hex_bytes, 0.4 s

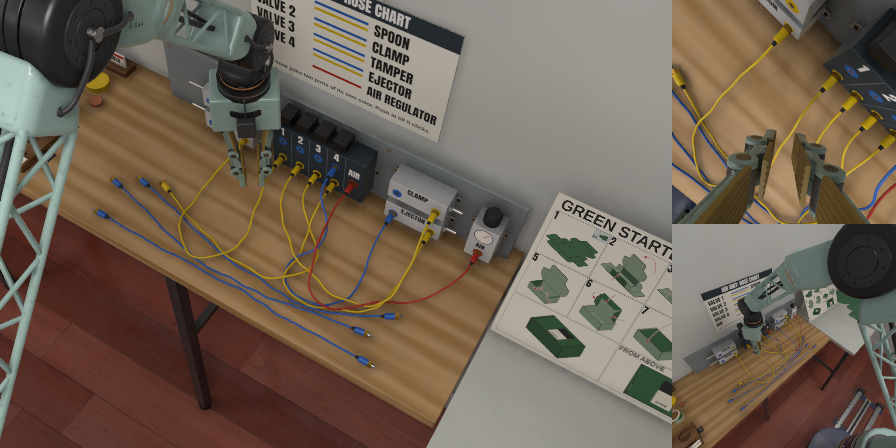R -102 1133 909, 2 100 0, 100 -2 9, 22. Base. Camera 2098, 4 82 57, 100 -5 0

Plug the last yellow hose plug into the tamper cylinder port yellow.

9A32E39AA8077FF3ACDFD800800800
